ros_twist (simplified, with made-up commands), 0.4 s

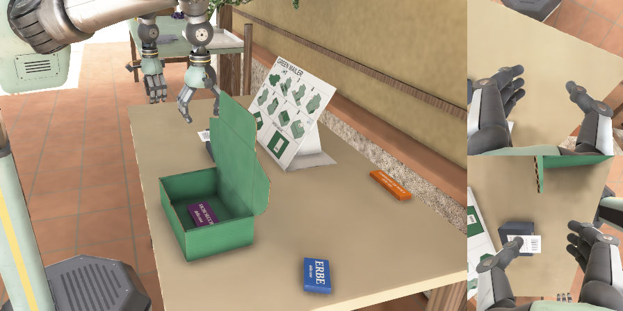R 450 -235 198, 0 0 -100, -99 17 0, 74, tips 0 -46 145, 23 45 146, 0 45 147, -23 45 146. L 451 160 137, -1 0 -100, -1 100 0, 70, tips 0 44 145, 23 -42 147, 0 -43 147, -23 -42 147. Base. Camera -57 -1201 631, 48 74 -47, 84 -54 1

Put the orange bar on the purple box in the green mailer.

right_twist: {linear: {x: -0.001, y: 0.002, z: 0.000}, angular: {x: -0.01, y: 0.00, z: 0.00}}
right_gripper: {position: 0.074}
right_thumb: {thumb_x: 0.000, thumb_y: 0.000, thumb_z: 0.000}
right_index: {index_x: 0.000, index_y: 0.000, index_z: 0.000}
right_middle: {middle_x: 0.000, middle_y: 0.000, middle_z: 0.000}
right_ring: {ring_x: 0.000, ring_y: 0.000, ring_z: 0.000}
left_twist: {linear: {x: -0.001, y: 0.002, z: 0.000}, angular: {x: 0.00, y: 0.00, z: 0.00}}
left_gripper: {position: 0.070}
left_thumb: {thumb_x: 0.000, thumb_y: 0.000, thumb_z: 0.000}
left_index: {index_x: 0.000, index_y: 0.000, index_z: 0.000}
left_middle: {middle_x: 0.000, middle_y: 0.000, middle_z: 0.000}
left_ring: {ring_x: 0.000, ring_y: 0.000, ring_z: 0.000}
cmd_vel: {linear: {x: 0.064, y: -0.105}, angular: {z: 0.245}}
